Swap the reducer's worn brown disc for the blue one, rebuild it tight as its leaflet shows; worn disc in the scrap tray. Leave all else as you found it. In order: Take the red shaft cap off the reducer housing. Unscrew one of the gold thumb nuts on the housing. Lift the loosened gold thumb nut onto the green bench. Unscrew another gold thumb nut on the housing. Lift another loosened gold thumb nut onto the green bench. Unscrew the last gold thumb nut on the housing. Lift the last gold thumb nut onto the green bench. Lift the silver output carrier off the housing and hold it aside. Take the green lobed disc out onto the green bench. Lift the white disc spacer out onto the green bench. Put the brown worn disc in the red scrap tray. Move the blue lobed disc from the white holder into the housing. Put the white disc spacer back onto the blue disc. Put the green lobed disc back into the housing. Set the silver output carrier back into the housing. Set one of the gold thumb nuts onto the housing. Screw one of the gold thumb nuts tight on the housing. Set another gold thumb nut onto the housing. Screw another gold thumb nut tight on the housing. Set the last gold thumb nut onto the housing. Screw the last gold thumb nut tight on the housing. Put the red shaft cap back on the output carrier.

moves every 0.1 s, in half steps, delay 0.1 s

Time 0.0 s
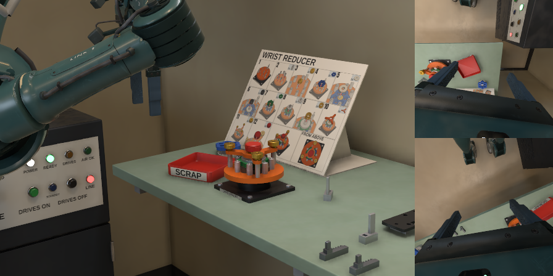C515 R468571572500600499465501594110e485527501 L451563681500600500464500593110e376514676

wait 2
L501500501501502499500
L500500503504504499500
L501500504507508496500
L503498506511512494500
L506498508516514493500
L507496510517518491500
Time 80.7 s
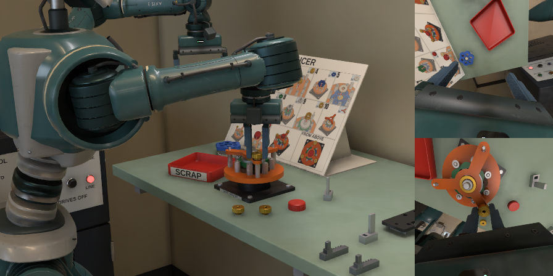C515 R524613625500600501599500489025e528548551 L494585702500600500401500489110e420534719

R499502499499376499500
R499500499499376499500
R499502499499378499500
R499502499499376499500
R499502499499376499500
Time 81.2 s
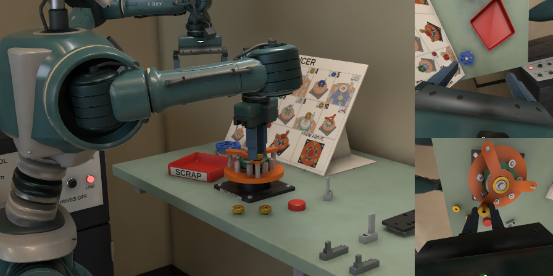C515 R524613625500600500555500584025e528551550 L494585702500600500401500489110e420534719

R499502499499376499500
R499502499500376500500
R500502500500376500500e500500500
R500502500499376499500
R500502500499376499500
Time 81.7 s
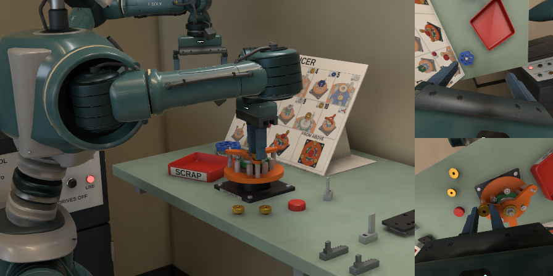C515 R524613625500600500449500586025e528552550 L493585702500600500401500489110e420534719

R500502500499384499500
R500502500499426499500
R499502501499472499500
hold
hold
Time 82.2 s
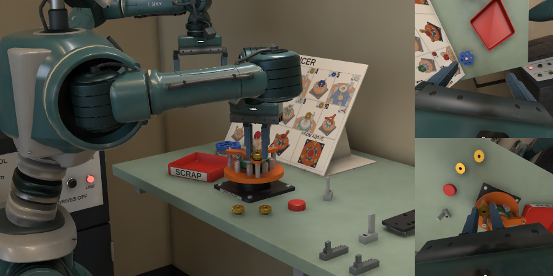C515 R524613625500600500407500536025e528553550 L494585702500600500401500489110e420534719

R499502501500500500510
R499502501500510500507
R500500500500552500500
R500498500500596500500
R500498500500618500500
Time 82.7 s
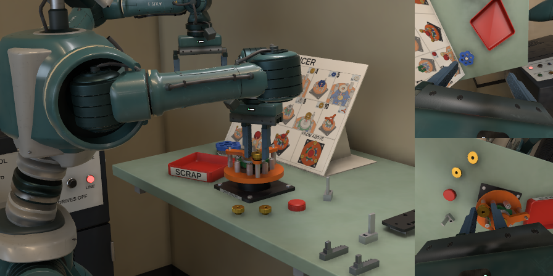C515 R524613625499600500418500557032e528553550 L494585702500600500401500489110e420534719

R500500500500622500500
R500500500500624500500e499488501
R500500500500624500500
R500500500500624500500
R501500499501624501500
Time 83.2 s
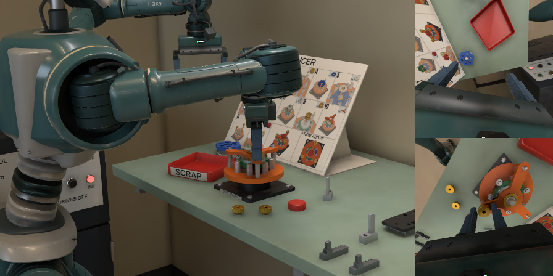C515 R523613625500600500514500599032e528551551 L493585702500600500401500489110e420534719

R501500499503624500500
R500500500500624500500
R500500500500622500500e499488501
R501500501501622501500
R500500500501624501500
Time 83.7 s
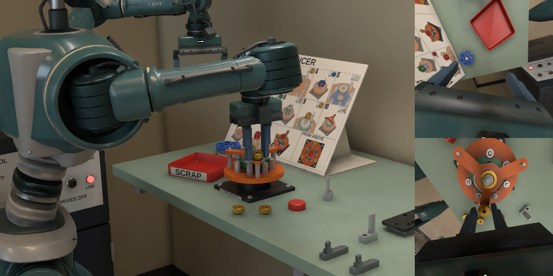C515 R524613625500600500595500532032e528550551 L494585702500600500401500489110e420534719

R500500500500624500500
R500500500500624500500e497484503
R500500500500624500500
R500498500501622501500
R500500500501622501500
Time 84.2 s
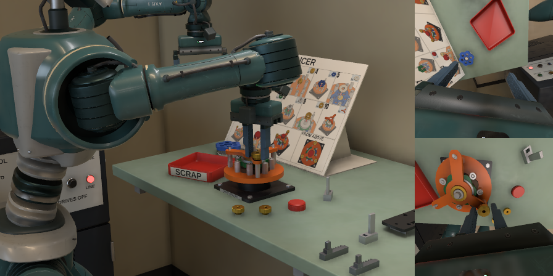C515 R524613625500600500570500429032e528547551 L493585702500600500401500489110e420534719

R500500500500624500500
R500500500500624500500
R500500500500624500500
R501500499501624501500e496482501
R500500500501622501500
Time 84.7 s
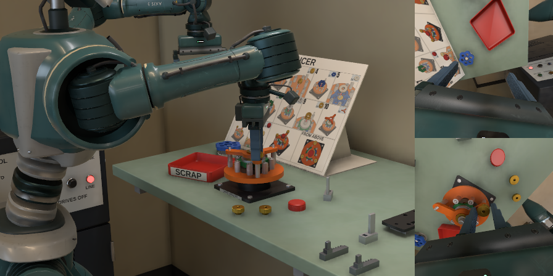C515 R524613625500600500467500406032e527545551 L494585702500600500401500489110e420534719

R500498500500614500487
R500500500500574500500
R500500500500520500500
R500500500500454500500
R500500500500404500500
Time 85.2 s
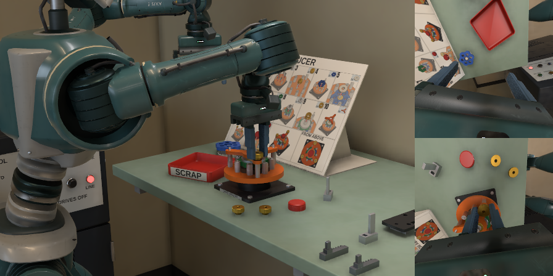C515 R524613625500600500419500441025e526541552 L494585702500600500401500489110e420534719

R500500500499380499491
R500500500499378499500
R500500500499376499500
R500500500499376499500
R500502500499376499500
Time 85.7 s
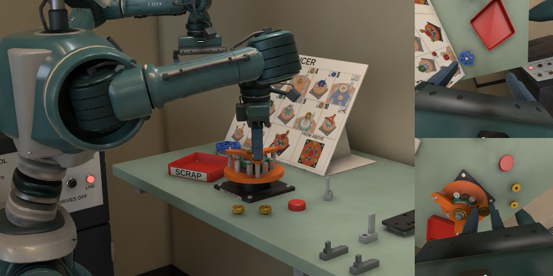C515 R524613625500600500513500401025e527545551 L494585702500600500401500489110e420534719

R500502500499378499500
R500502500499378499500e500502503
R499502499499376499500
R500502500499376499500
R500502500499376499500
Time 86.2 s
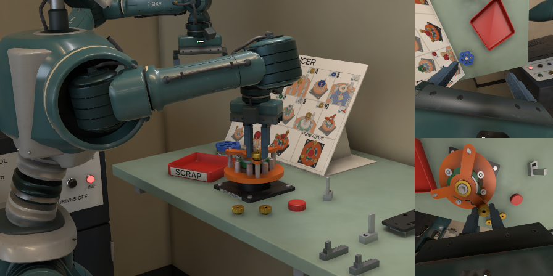C515 R524613625500600501594501467025e528547551 L494585702500600500401500489110e420534719

R500502500499376499500
R501502499499376499500
R501502499500376497500
R501502499500376497500
R501502499500376497500
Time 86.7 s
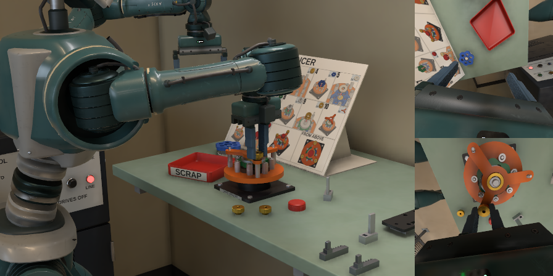C515 R524612625499600500571500570025e528550550 L493585702500600500401500489110e420534719

R501502499500378497500
R501502499499378499500e500500500
R501502499499376499500
R503502500499376499500
R503502500499376499500
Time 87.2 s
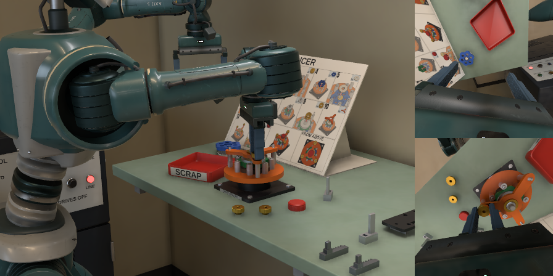C515 R524612625500600500469500595025e528552550 L493585702500600500401500489110e420534719

R501502501499376499500
R501502501499384499500
R501502501500426497500
hold
hold
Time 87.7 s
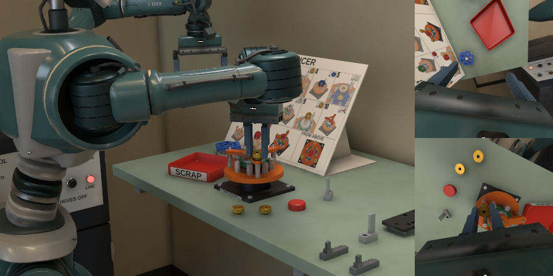C515 R524612625500600500407500536025e529554550 L493585702500600500401500489110e420534719

R501502501500500500500
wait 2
R501502501500502500510
R501502501500510500507
R500502500500552500500
R500498500500596500500
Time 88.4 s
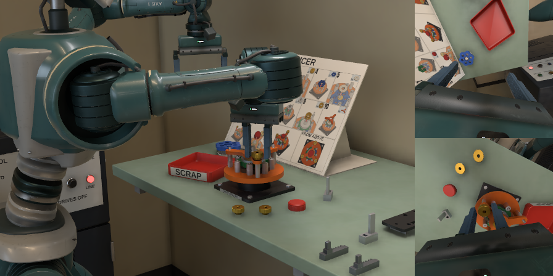C515 R524613625500600500409500541032e529554550 L494585702500600500401500489110e420534719

R500498500500618500500e499488504
R500500500500622500500
R500500500500624500500
R499500501501624501500
R499500501501624501500
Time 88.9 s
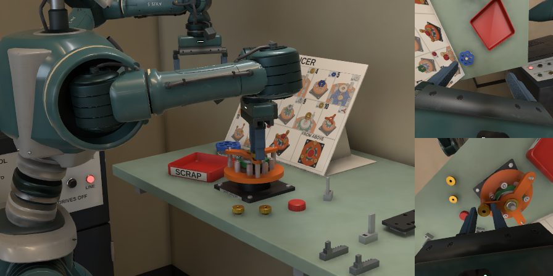C515 R524613625500600500492500600032e528552551 L494585702500600500401500489110e420534719

R500500500501624501500
R500500500500622500500e499486499
R500500500500622500500
R500498500500624500500
R500500500501624501500
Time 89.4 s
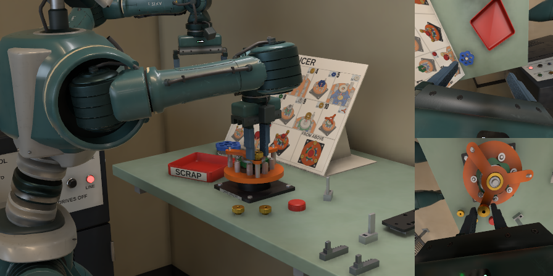C515 R524613625500600500585500552032e528550551 L494585702500600500401500489110e420534719

R500500500501624501500
R499500499500624500500
R499500499500624500500
R500500500500622500500e497484503
R503500500500624500500
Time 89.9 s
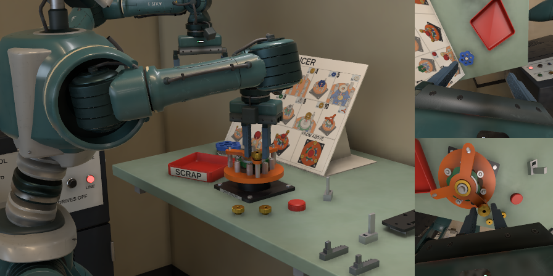C515 R524613625500600500584500446032e528548551 L494585702500600500401500489110e420534719

R500500500500624500500
R500500500501622501500
R500498500503622500500
R501500499500624500500
R500500500500624500500e496482504
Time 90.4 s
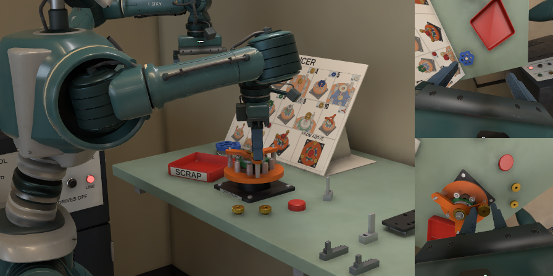C515 R524612625500600501489501401032e527545551 L494585702500600500401500489110e420534719

R500500500501624501500
R500500500501614501487
R500500500500574500500
R500500500500520500500
R500500500500454500500
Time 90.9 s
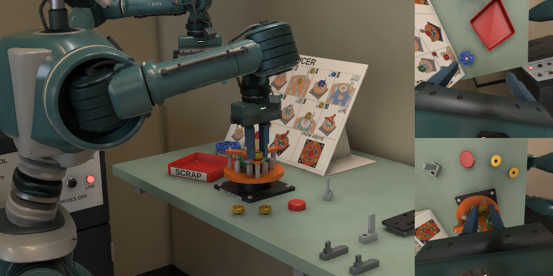C515 R524613625500600500417500445025e527542552 L494585702500600500401500489110e420534719

R500500500500404500500
R500500500499380499491
R500500500499376499500
R500500500499378499500
R500500500499378499500
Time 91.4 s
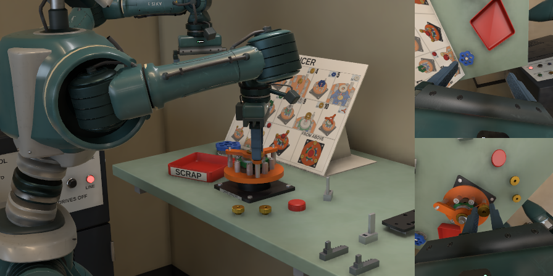C515 R524613625500600500491500400025e527545551 L494585702500600500401500489110e420534719

R500500500499376499500e501508499
R499500499499376499500
R499500499499376499500
R499500499499376499500
R499500499499376499500
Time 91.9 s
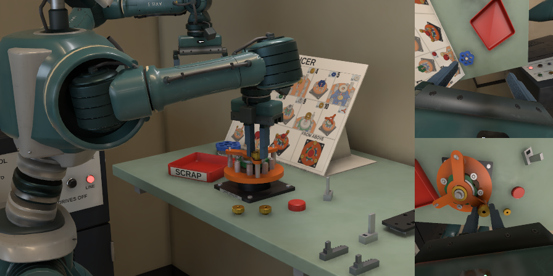C515 R524613625499600501585501447025e528548550 L494585702500600500401500489110e420534719

R501500499497376497500
R501500499497376497500e500502503
R501500499500378497500
R501500499500376497500
R501500499500376497500
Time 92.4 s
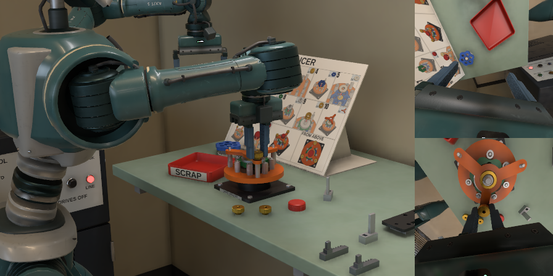C515 R524612625499600500585500552025e528550551 L493585702500600500401500489110e420534719

R501500499499376499500
R501500499499376499500
R503500500500376497500
R503500500499378499500
R503500500499378499500
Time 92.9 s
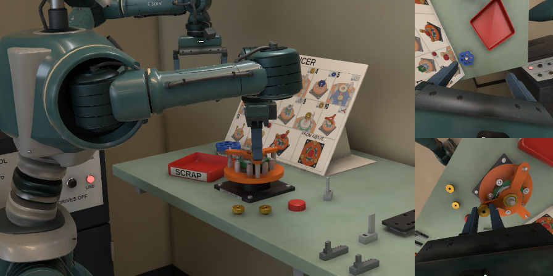C515 R524612625500600500490500600025e528552550 L493585702500600500401500489110e420534719

R503500500499376499500e500498497
R503500500499376499500
R501500501500384497500
R501500501501426499500
R501500501500470500500
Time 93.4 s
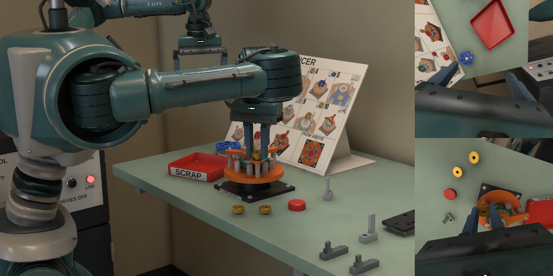C515 R524612625500600500409500541025e528553550 L494585702500600500401500489110e420534719

hold
hold
R501500501501502499510
R501500501501512499507
R501500501500552500500
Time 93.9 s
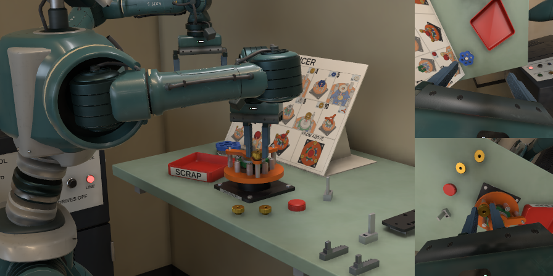C515 R524612625500600501407500536031e529553550 L493585702500600500401500489110e420534719

R500500500500596500500
R499500499500618500500
R497500500501622501500e499490504
R500500500501624501500
R501500501501624501500
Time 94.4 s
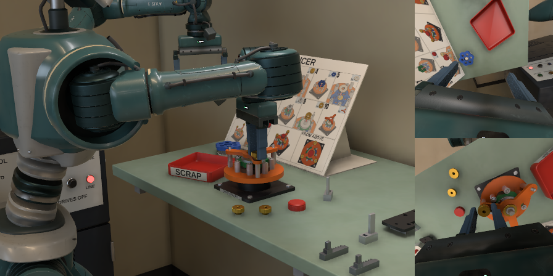C515 R524612625500600500470500595032e528552550 L494585702500600500401500489110e420534719

R500500500501624501500
R500500500501622501500
R499500499500622500500
R500500500500624500500e499488501
R500500500501624501500
